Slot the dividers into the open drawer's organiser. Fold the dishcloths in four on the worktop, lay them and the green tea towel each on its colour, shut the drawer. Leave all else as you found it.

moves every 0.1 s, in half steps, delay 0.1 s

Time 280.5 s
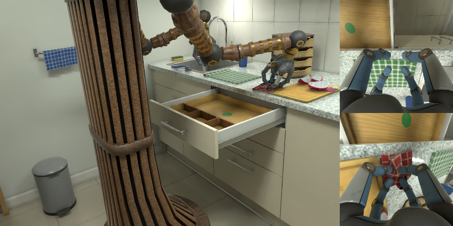C520 R634607643474587542528465589043t500468678i530500678m500530678r470500678e548555615 L555587726500600500403500523049t500535679i535500679m500465679r466500679e457554726

Ri502500500r498500500
Rr501500500
Ri499500500
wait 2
R501492496e508488506
R502486491e508480513
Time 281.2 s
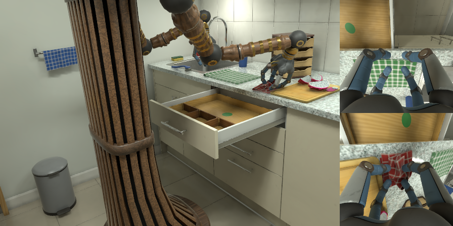C520 R634607643474587542528465589051t500465679i535500679m500535679r465500679e548555615 L555587726500600500403500523049t500535679i535500679m500465679r466500679e457554726

R504478488498500499500e509468522
R506472485495498496500e509464524
R509466484495498494500e504474518
R507468483497500490500e497486510
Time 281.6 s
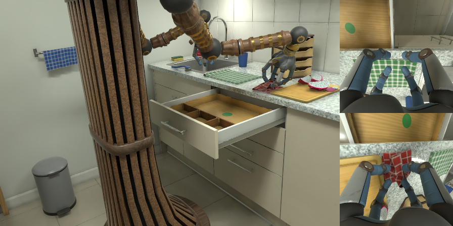C520 R635602641475588541527466590051t500465679i535500679m500535679r465500679e548549619 L555588726500600500403500523049t500535679i535500679m500465679r466500679e457554726

R505470484498500489500e489484515
R505472484498502486500e485478521
R503472485498502486500e482480521
R501472486498500486500e483484517
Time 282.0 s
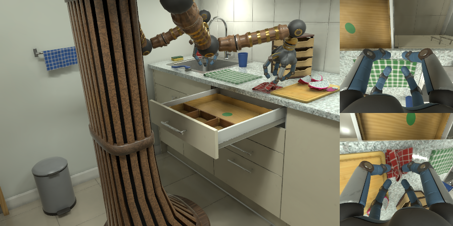C520 R637596638484590540525465590051t500465679i535500679m500535679r465500679e545546622 L555587726500600500403500523049t500535679i535500679m500465679r466500679e457554726

R499476487498500486500e481488513
R501478488498500486500e481488513
R500484490498500489500e488486513
R498488493e493486512
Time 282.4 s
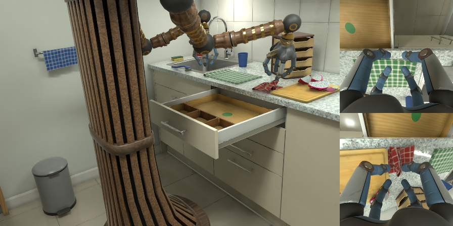C520 R637591636494592538521464591051t500465679i535500679m500535679r465500679e540543626 L555588726500600500403500523049t500535679i535500679m500465679r466500679e457554726

R499494494500500497500e498490506
Re502496501
hold
hold
R497498500t500497500i503500500m500503500r497500500e504490505
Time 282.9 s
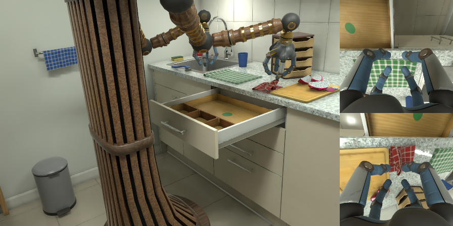C520 R637590635496592538520464591051t500465679i535500679m500535679r465500679e539541628 L555588726500600500403500523049t500535679i535500679m500465679r466500679e457554726

R496498502499500502500t500492500i509500500m500509500r491500500e503482510
R495498506t500487500i514500500m500514500r486500500e502478511
R493500510499500502500t500489500i512500500r488500500e499478512
R491500513499500502500e498476513
